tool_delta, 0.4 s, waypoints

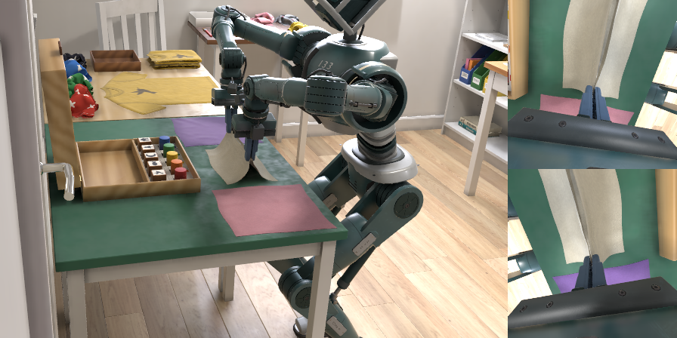R -27 695 1840, 4 99 -17, -96 -1 -29, 3. L 31 694 1639, -5 99 16, 96 0 29, 3. Base. Camera 1525, 2 41 91, 100 -6 0

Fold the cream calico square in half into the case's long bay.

R510507441501500500498 L510494442500500500499
